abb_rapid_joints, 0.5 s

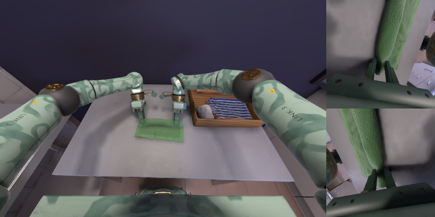R joints 93 5 -124 54 -78 97 -79, 465 -70 822, -53 5 -85, 85 -3 -53, 21. L joints 83 16 -100 57 147 -109 -17, 473 113 823, -53 -13 -84, -85 3 53, 24. Torso joints 309. Base. Head 0 52. Camera 152 0 1337, 62 0 -79, 0 -100 0
T_ROB_R: MoveAbsJ [92.5,4.5,-124.3,54.0,-77.6,97.2,-79.3], vmax, fine, tool0;
T_ROB_R: g_MoveTo 21.0;
T_ROB_L: MoveAbsJ [82.6,16.2,-100.1,57.0,147.0,-109.1,-16.5], vmax, fine, tool0;
T_ROB_L: g_MoveTo 24.3;
Set_torso [308.7];
Set_base [0.0,0.0,0.0];
Set_head [0.0,52.0];

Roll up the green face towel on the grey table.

T_ROB_R: MoveAbsJ [92.2,4.2,-124.4,53.1,-77.5,98.0,-80.1], vmax, fine, tool0;
T_ROB_R: g_MoveTo 15.5;
T_ROB_L: MoveAbsJ [82.4,16.4,-100.1,57.3,146.7,-108.7,-16.4], vmax, fine, tool0;
T_ROB_L: g_MoveTo 17.7;
Set_base [0.1,-0.1,0.0];
Set_head [0.1,52.0];
